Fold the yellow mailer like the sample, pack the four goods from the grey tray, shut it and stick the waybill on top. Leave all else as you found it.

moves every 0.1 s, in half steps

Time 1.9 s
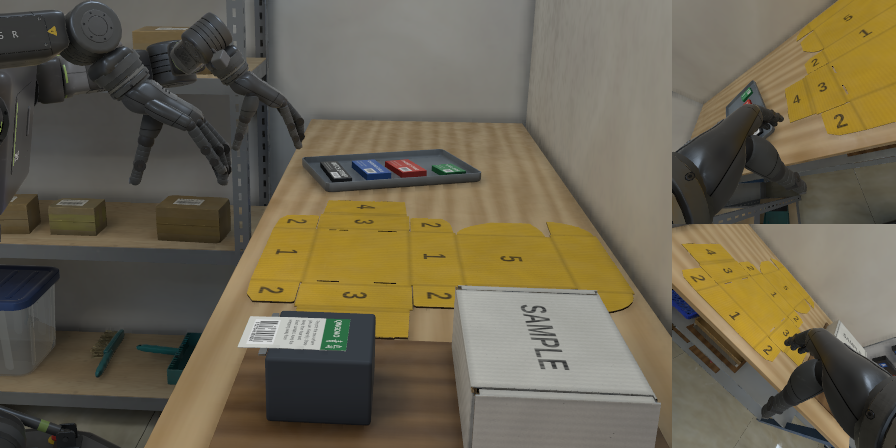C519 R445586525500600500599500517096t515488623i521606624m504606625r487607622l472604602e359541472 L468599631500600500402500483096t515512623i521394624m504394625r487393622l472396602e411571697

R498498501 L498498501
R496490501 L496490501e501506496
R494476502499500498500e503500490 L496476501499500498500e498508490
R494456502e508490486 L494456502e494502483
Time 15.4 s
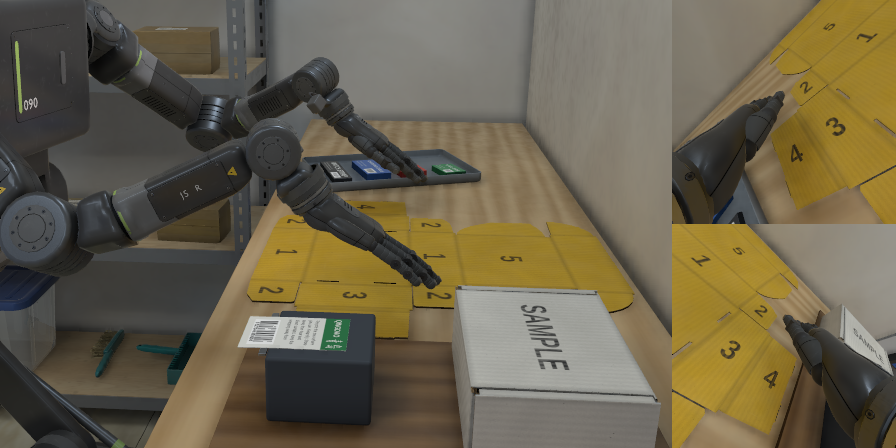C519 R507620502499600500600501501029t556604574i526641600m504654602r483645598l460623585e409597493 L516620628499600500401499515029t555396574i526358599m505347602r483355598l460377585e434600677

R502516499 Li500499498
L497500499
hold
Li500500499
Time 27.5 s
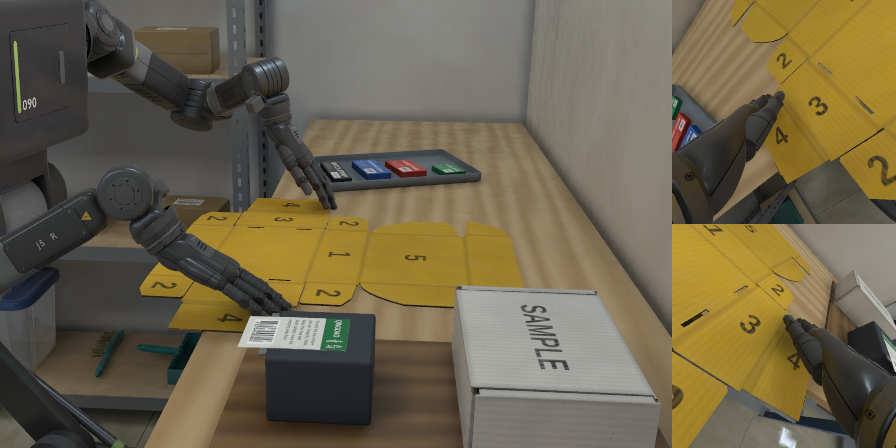C519 R459633506501600500600499498030t556604574i527644597m505653602r483645598l460623585e366617486 L472624631464593507409463518030t555396575i527356597m504345600r483355597l460377585e424592694

L490500497
Lm500503503
Lm500503504
hold
Rm499499501
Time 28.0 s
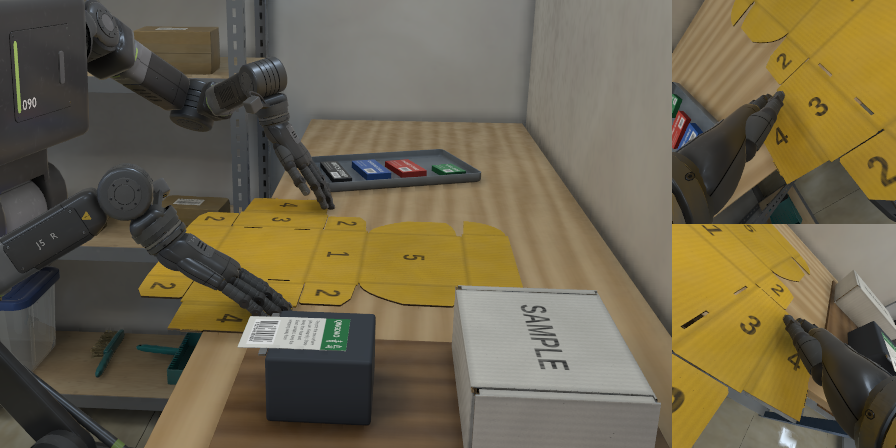C519 R459633506500600500600500498030t556604574i527644597m505653602r483645598l460623585e366617486 L471624631464593507409463517030t555396575i527356597m504346601r483355597l460377585e424592694

hold
R499486504501494497500 L509496507497506491500m500504504
R500460513500486489500 L526486518492516471500
R484456538502476482500 L549486529485530459500m501503503
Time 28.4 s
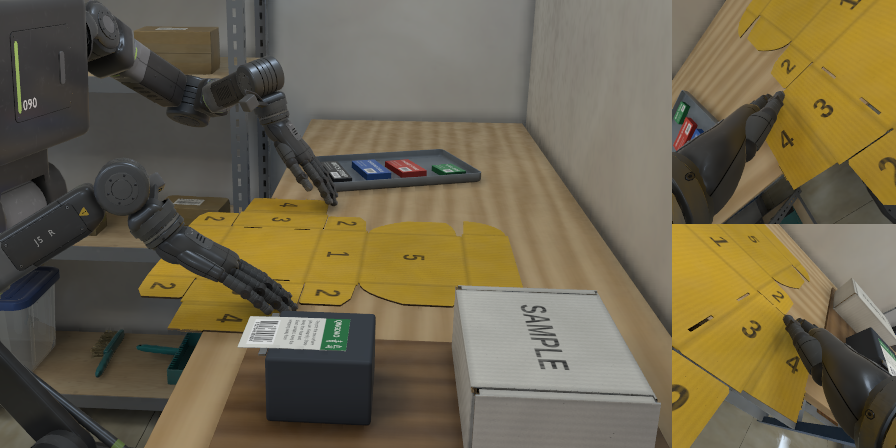C519 R459629507505600500600495504029t556604574i527644597m504652603r483645598l460623585e366616485 L475623633474597506407474524028t555396575i527356597m504349605r483355597l460377585e421591697

R457478569503470480500m501501499 L571496531481542460500m500498499
R430510594505466483500 L586510530480552469500m500497497
R421522604505466483500e409518525 L596518531480556473500
R421526605506466483500e408514527 L603520531480558473500m500498497
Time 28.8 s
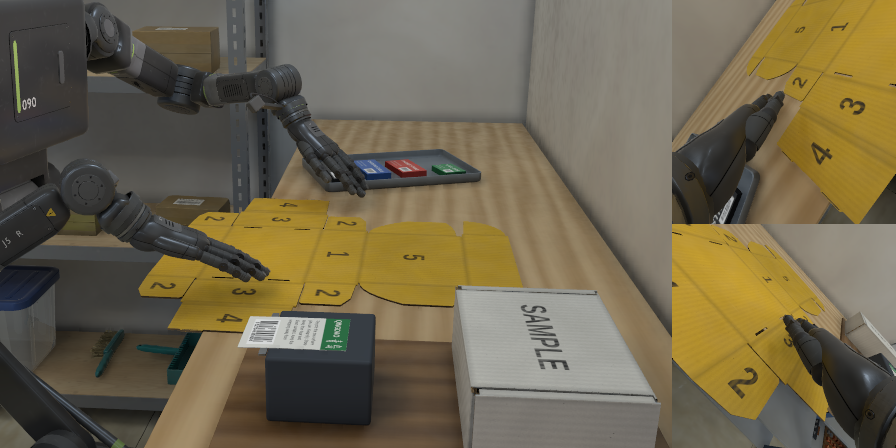C519 R447630524516599505596483524030t556604574i527644597m505653602r483645598l460623585e353618486 L491625639495600498417497556028t555396575i527356597m504349605r483355597l460377585e415585703

R423526605506468483500 L605520532480558473500m500497497
R423526603506466483500 L603522531480558475500
R423526603506466483500 L603522531480558475500
R439520582505474485500 L582518521484548478500m500499498
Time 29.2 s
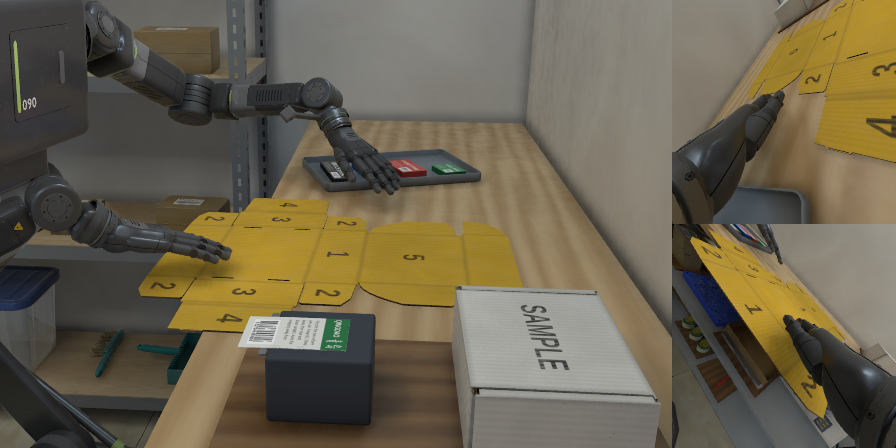C519 R433635545525596513585471544030t556604574i527644597m505653602r483645598l460623585e337618490 L511629645507599484445517581030t555396575i527356597m504346602r483355597l460377585e422590697

R466512547504486492500 L547510511m500500499
R490502512 Lm500501500
Lm500501501
L499498498502500499500
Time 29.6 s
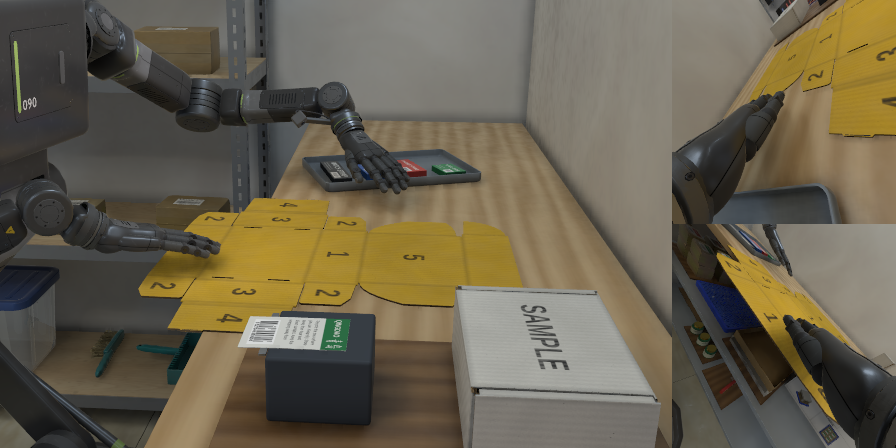C519 R430636548527595515583469546030t556604574i527644597m505653602r483645598l460623585e332618492 L514630645510598481451521585030t555396575i527356597m504347602r483355597l460377585e426592692

hold
hold
R500516500 L512504493497508499500
R500528500 L526508488495514498500
R499532498 L534514483492520496500
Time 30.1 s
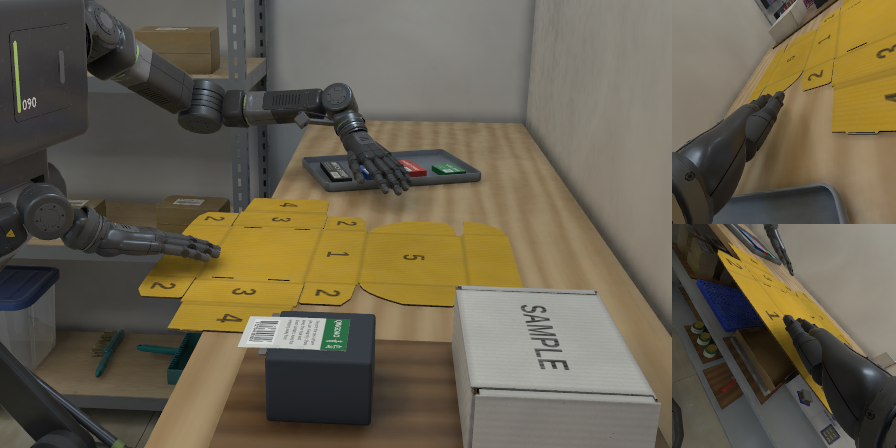C519 R430639549527595515583470546030t556604574i527644597m505653602r483645598l460623585e332618492 L516631644510597480455523587029t555396575i527356597m504347602r483355597l460377585e429593690

R501522497 L534514483492520496500
R499520498 L534514483492520496500
R499520498 L535512485495520498500
R499522498 L535512485495520498500
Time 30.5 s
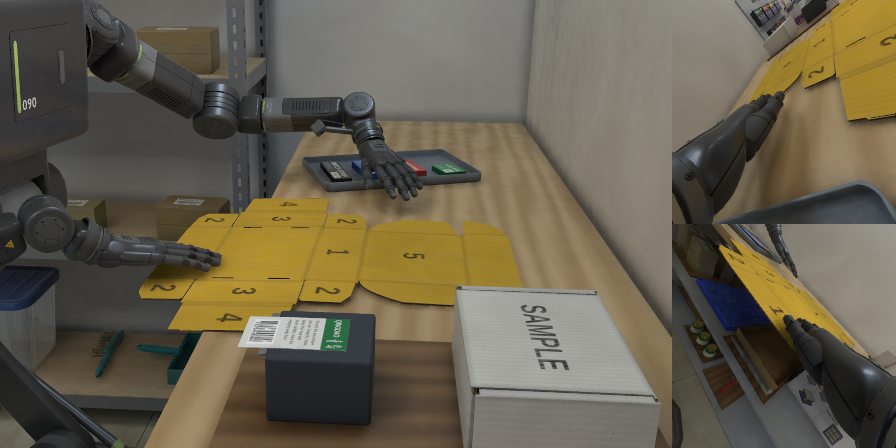C519 R430642548528595515583468546031t556604574i527644596m505655600r483646596l460623585e330618492 L523634642509596474468528590029t555396575i527356597m504347602r483355597l460377585e438592680

R499522498m499498503 L533512486495518498500
Rr499498502 L521510488495512498500
R499510498m499496505r499497503 L511504494
Rm500497504
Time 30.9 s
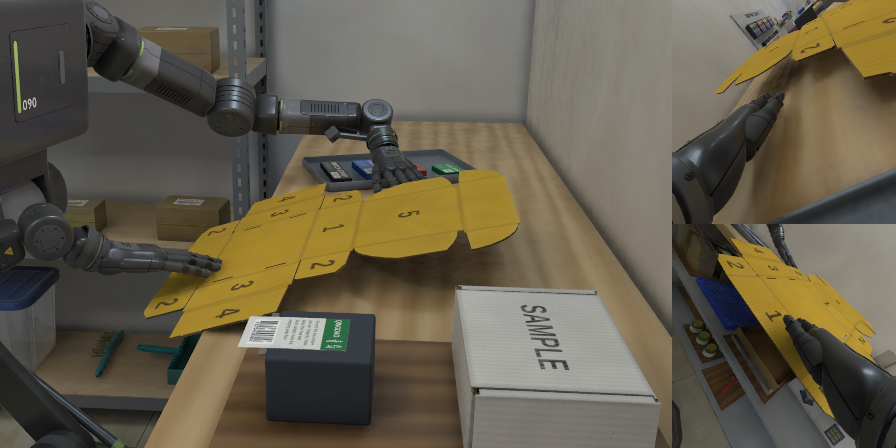C519 R430644548528595515583468546031t556604574i527644597m504655600r482646595l460623585e329617493 L527636639507595470476531592029t555396575i527356597m504347602r483355597l460377585e446589672

Rr500497504
Rm500497503
Rm500497503
Rr500496504
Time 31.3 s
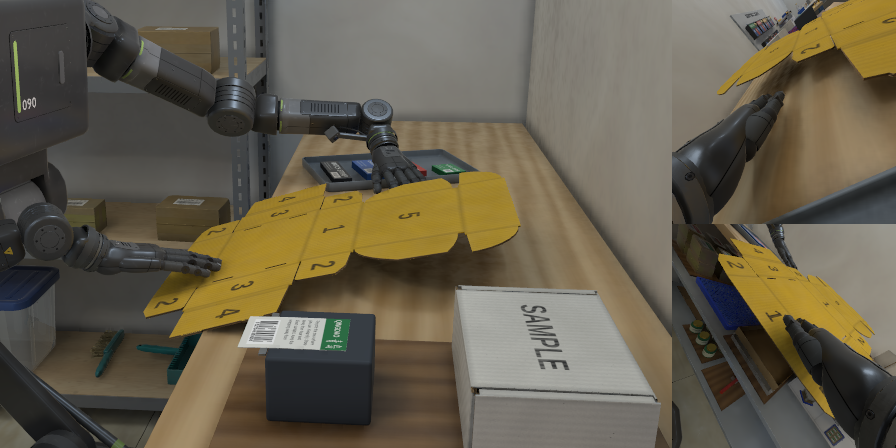C519 R430644548529595515583467546031t556604574i527644597m504655600r482646596l460623585e329617493 L527635640508595470476531592029t555396575i527356597m504347602r483355597l460377585e446589672

Rm500495505r500497504 Le501508491
Rm500495506r500496504 Le501514480
Rm500495506 Le501518474
Rm500495506r500498502 Le502516471
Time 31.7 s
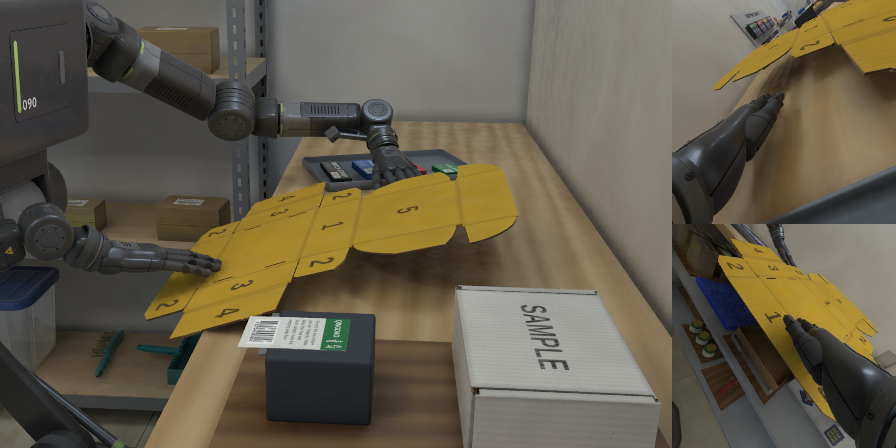C519 R430644548529595515583467546030t556604574i527644597m504654601r482645597l460623585e329617493 L527635640508595470476531592029t555396575i527356597m504347602r483355597l460377585e446591669

Rr500497504 Le502516471
Rm500495505 Le504514471
Rr500496504 Le506512470
Le507508468
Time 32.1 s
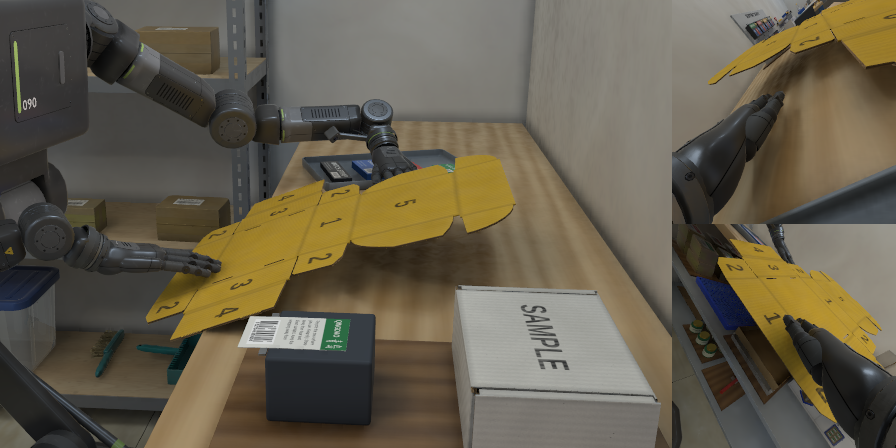C519 R430644548529595515583468546030t556604574i527644597m504653602r482645598l460623585e329617493 L527636640508595470476531592029t555396575i527356597m504347602r483355597l460377585e447594664

L501498491e507508468
L499506458497504499500e507510461
Rr499498502 L501512421493510498500e508510452
L502516395490512497500e510508447
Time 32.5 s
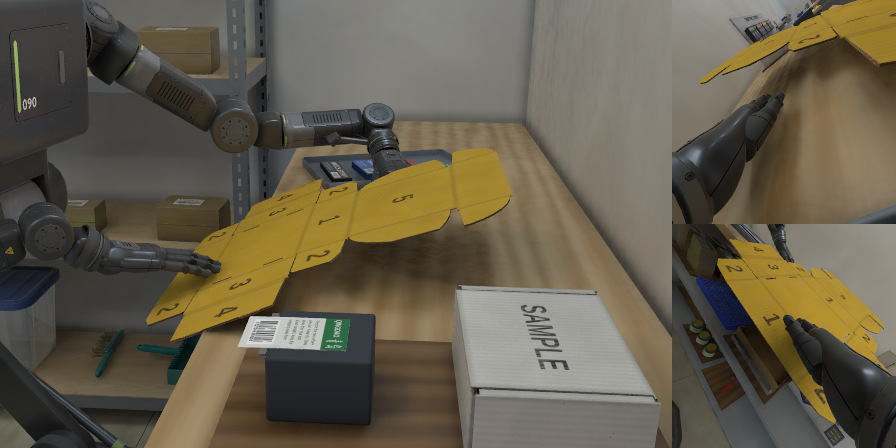C519 R430644549528595515583468546029t556604574i527644597m505652603r482644598l460623585e329617493 L527637633507594467479533592029t555396575i527356597m504347602r483355597l460377585e448595656

L505514392490510497500
Rr500498502 L507508397491508499500
Rm499497503 L510504405493506498500
L510500411493504498500
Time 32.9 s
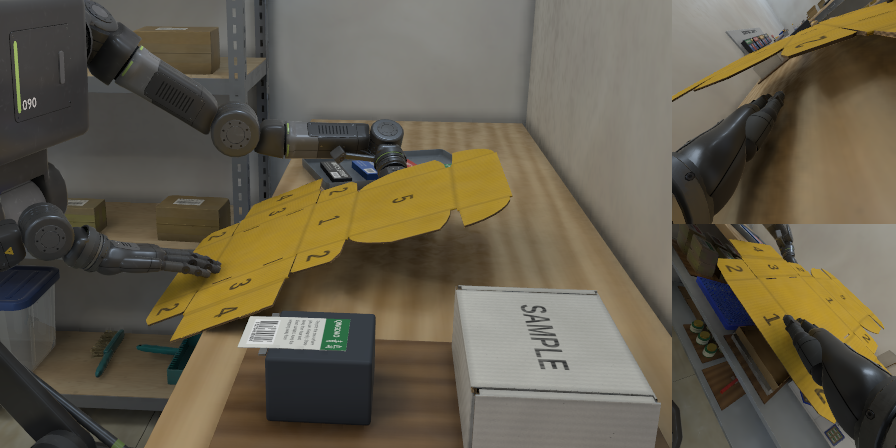C519 R430644548528595515583468546029t556604574i527644597m505652603r482644598l460623585e329617493 L529639613506592462484539591029t555396575i527356597m504347602r483355597l460377585e451595647

R499502498 L511500413493504498500
R499486498 L514496427493504498500
R499468498 L520490444491506499500
R508456499 L517486460491504499500
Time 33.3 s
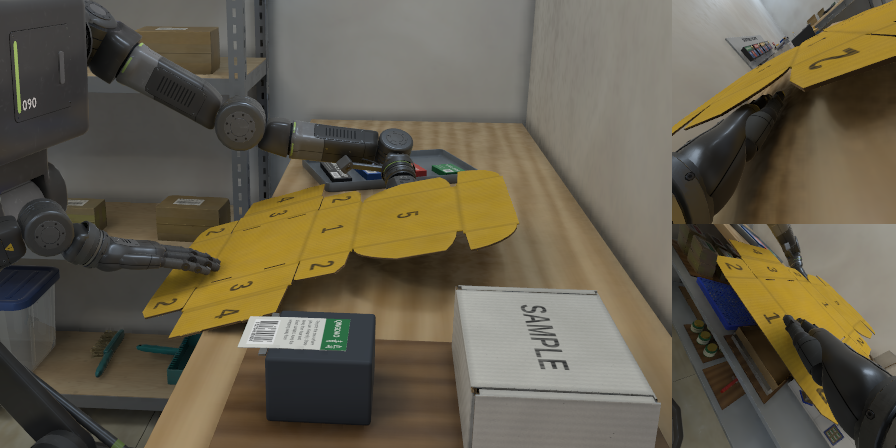C519 R430642548528595515583468546029t556604574i527644597m505651604r482643599l460623585e330617492 L531639599506590457487543589029t555396575i527356597m504347602r483355597l460377585e455588640

R535456502m499498503r500501499 L510486475493504498500
R569460507m500503498r500502498
R595470510m501504496
R604484511 Le497504499
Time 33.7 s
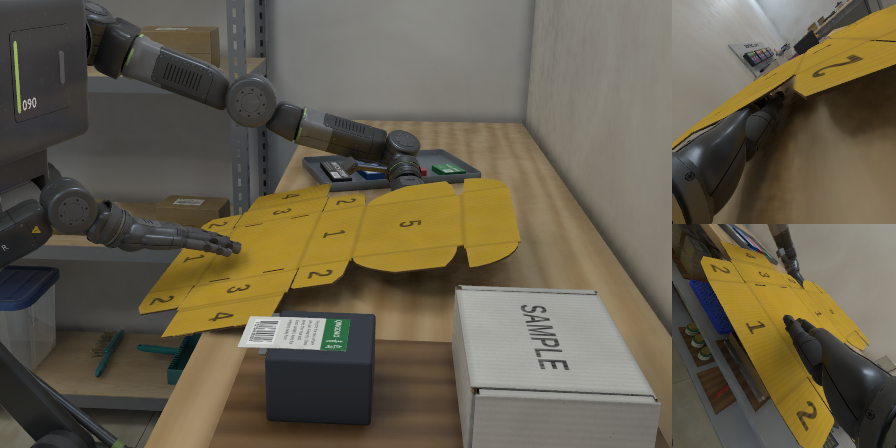C519 R441635549527595515583469546030t556604574i527644597m504653603r482644598l460623585e344622494 L533637596506589455489546588029t555396575i527356597m504347602r483355597l460377585e460579639

R590508507r500501499
R566532506m500499500 L495494498498500501500
R533550503m500499500 L492480495494506500500e499498503
R509556501m499503496 L483464489487510498500e504496501
